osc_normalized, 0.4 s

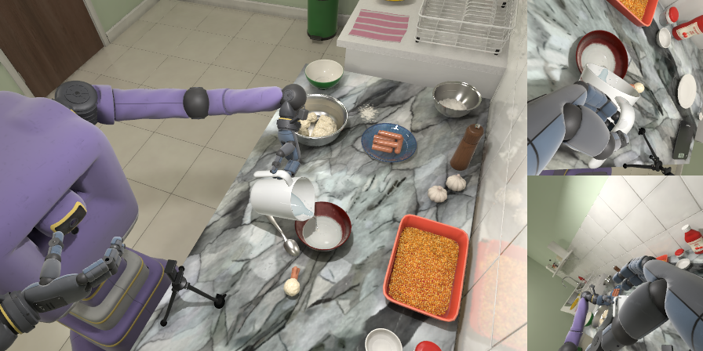R 450 -86 468, -29 95 -7, 95 28 -13, 83, tips 17 -11 104, 26 92 107, 7 92 107. L 596 335 227, -24 -95 -18, -49 -4 87, 3, tips 17 -30 105, 26 -49 107, 7 -49 107. Camera 882 -226 1004, -32 54 -78, 91 41 -8

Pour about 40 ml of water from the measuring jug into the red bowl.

[0.000, 0.000, 0.000, 0.000, 0.000, 0.000, -1.00, 0.000, 0.000, 0.000, 0.000, 0.000, 0.000, 0.000, 0.000, 0.000, 0.004, -0.001, 0.004, 0.000, 0.016, 0.000, 1.00, 0.000, 0.000, 0.000, 0.000, 0.000, 0.000, 0.000, 0.000, 0.000]
